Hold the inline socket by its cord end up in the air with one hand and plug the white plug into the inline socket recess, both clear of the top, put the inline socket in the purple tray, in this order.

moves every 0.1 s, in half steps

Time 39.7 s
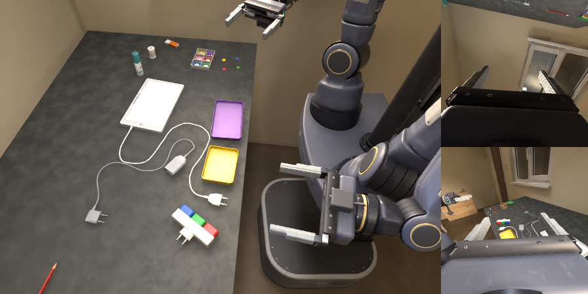C553 R514619439443507418418504557110e596560462 L522624314403507525476510403110e607558337

hold
L500500500498502500500
R500500500502500500500 L502500500494504499500
R500502498506500497500 L500502502482508498500
R500504496509500493500 L500504504468514497500
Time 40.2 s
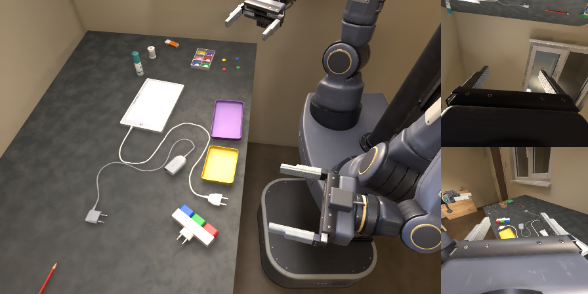C553 R513620439444510418418504557110e597560462 L522625315405511528472501404110e607558338

R497506494511500491500 L499506506458520498500
R493510491513500491500 L497510508454524499500
R490514485515500490500 L495514513452526499500
R488516481515500490500 L493514515452528501500
R484518478515502490500 L492518517452530503500
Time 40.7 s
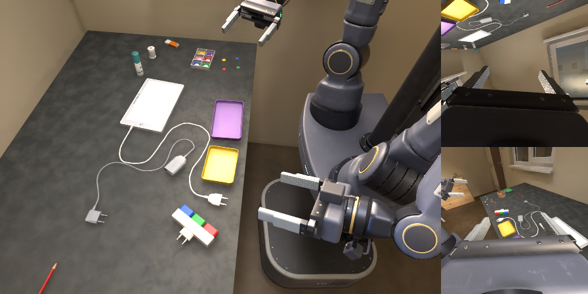C553 R511623435445525420418504558110e600560460 L521628318413526542451462422110e608558336

R481522476515502490500 L489520515454530503500
R479524472515500490500 L488522517456530504500
R477528468517500490500 L486524522456532506500
R472530465517500490500 L484526524456534506500
R470532461517500490500 L482530524457534508500
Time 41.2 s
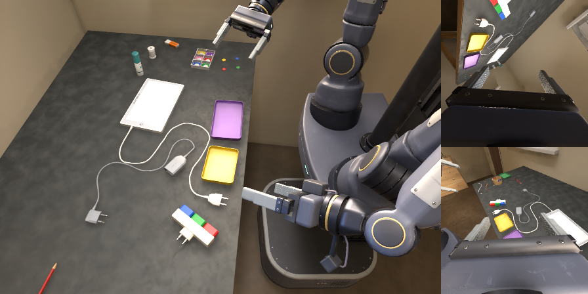C553 R504631427448542425419503558110e598560462 L517635323425541552436434461110e606558329

R468536459517500488500 L480532524457534508500
R469536457515502488495 L481532526459534508494
R467538455515502490500 L479534528459534510500
R465540453517500490487 L479536526459534512485
R463542452517500488500 L477538527459534512500
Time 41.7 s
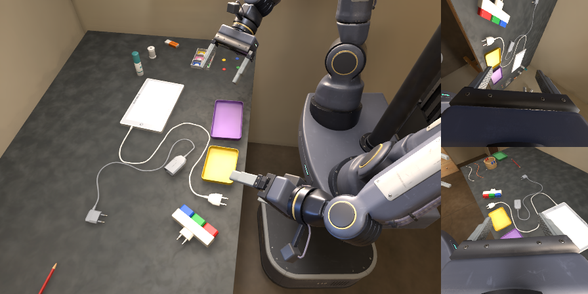C553 R494642415453558433419503559097e586562469 L511644331438556556439421510095e602559320

R463544452517500488485 L477540527459536512489
R465544451517500490500 L477540529459536512500
R465544449517500490489 L477540529459536512488
R465546451517502490500 L477542527459534510500
R465546453517502488490 L478542524459534510489
